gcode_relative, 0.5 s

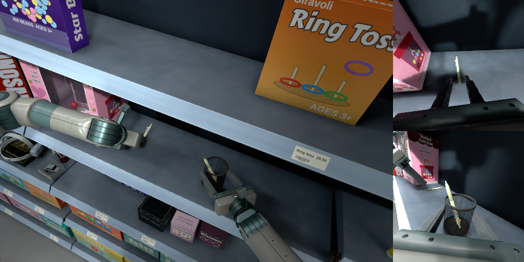R 710 -292 53, 68 68 -26, 71 -71 0, 79. L 706 26 66, 67 11 -73, 15 -99 0, 39. Camera 171 -382 752, 69 23 -69, 40 -91 11

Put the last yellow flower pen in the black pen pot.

T1 G91 G1 X0.0 Y-0.1 Z0.0 A0.0 B0.0 C0.0 S70.8
T2 G91 G1 X26.9 Y4.6 Z-35.5 A-1.2 B6.2 C0.0 S32.7
